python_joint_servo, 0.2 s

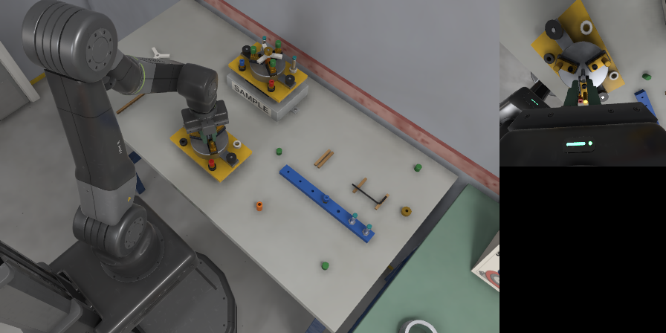R joints -22 24 112 0 43 -39, 404 66 112, 0 0 -100, 87 -49 0, 15. Torso joints 487. Base. Camera 34 -464 1068, 35 35 -87, 69 -72 -1
arm.servo_j([-0.377, 0.416, 1.961, 0.002, 0.758, -0.679])
arm.gripper.move(0.015)
torso.move(0.487)
base.move(0.000, 0.000, 0.000)

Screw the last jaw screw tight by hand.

arm.servo_j([-0.353, 0.407, 1.978, 0.006, 0.756, -0.704])
arm.gripper.move(0.014)
